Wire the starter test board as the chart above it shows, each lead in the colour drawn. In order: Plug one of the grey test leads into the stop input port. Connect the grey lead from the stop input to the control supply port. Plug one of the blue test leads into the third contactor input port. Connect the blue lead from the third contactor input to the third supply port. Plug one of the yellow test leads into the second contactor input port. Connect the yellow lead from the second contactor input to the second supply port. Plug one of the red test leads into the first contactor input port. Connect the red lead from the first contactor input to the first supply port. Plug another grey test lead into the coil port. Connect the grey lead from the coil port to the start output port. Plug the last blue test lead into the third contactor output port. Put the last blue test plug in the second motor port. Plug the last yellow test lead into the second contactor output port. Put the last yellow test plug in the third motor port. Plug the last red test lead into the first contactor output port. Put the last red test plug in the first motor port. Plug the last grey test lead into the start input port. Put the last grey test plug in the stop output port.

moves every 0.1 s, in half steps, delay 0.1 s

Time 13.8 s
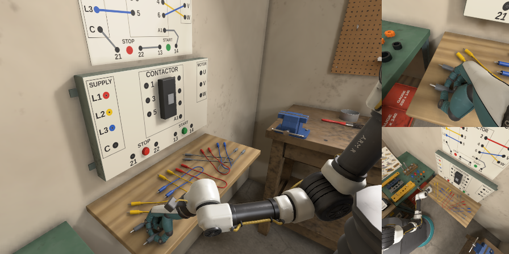C525 R470643354466587464428500569000t518535606i519557607m506543564r491540557l479540552e585600351

R523470480t500507496i501492496
R521462481t500505497i501494497m500501499r500501499l500501499
R516450484r500502499
R508444491m500501500
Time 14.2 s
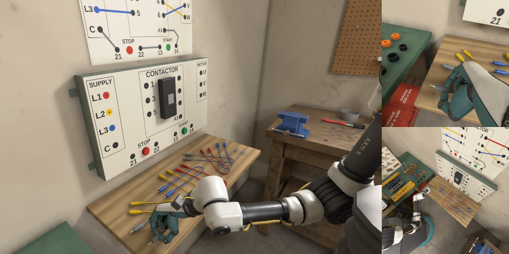C525 R474637351465587464428499569001t518534606i519557607m506544563r490541556l478542551e589601350

R502438499499502498500
R494426517493506499500
R491416533484512500500
R490406543477518499500
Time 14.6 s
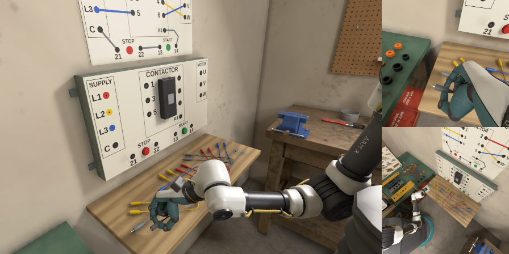C525 R474626351465586463429501571002t518534606i519557607m506545563r490543556l478542551e588601352

R491398544469520499500
R490394540468522500500t500507497
R487394535468522500500
R485394529466522501500t500506497
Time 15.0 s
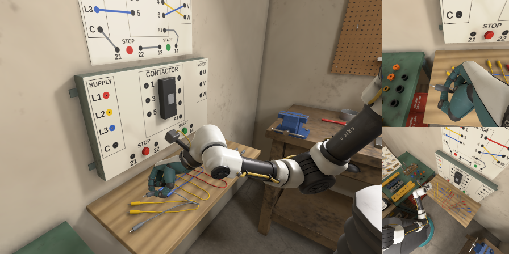C525 R472604361458577451441517579002t518534606i519557607m506545563r490543556l478542551e583595368

R481394527466520501500
R480394525466520501500
R479396523466520501500
R479396523466520501500
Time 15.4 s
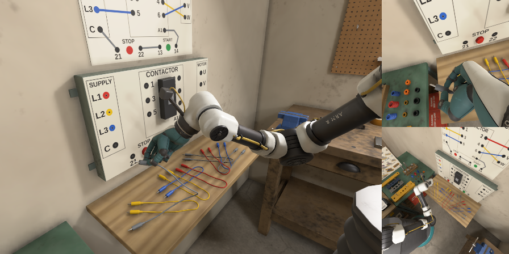C525 R467583366449563442452536580002t518534606i519557608m506545563r490543556l478542551e576584385

R476396523466520501500
R476396523464520502500
R476396523464520502500
R477396524464520502500
